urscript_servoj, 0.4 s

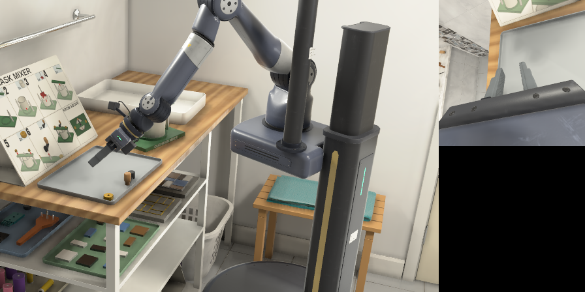R joints -73 57 85 -109 16 -35, 297 581 82, 45 56 -69, 60 -77 -24, 32. Torso joints 538. Base. Camera -926 1540 769, 59 -72 -38, -76 -65 7
servoj([-1.2780, 0.9877, 1.4814, -1.9105, 0.2878, -0.6124])
rq_move(182)
set_torso([0.538])
set_base([0.000, 0.000, 0.0000])

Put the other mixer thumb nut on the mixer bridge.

servoj([-1.3734, 1.0287, 1.4672, -2.0540, 0.2194, -0.8250])
set_base([0.000, 0.000, -0.0002])
